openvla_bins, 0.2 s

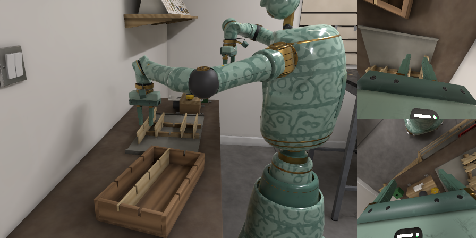R 261 -257 1497, 0 94 33, -45 29 -84, 110. L -126 12 1112, 0 94 33, -98 -7 20, 30. Base. Camera 497, 0 -94 -33

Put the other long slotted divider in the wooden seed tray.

128 128 128 128 128 128 255 124 116 165 129 124 129 71 128 128 128
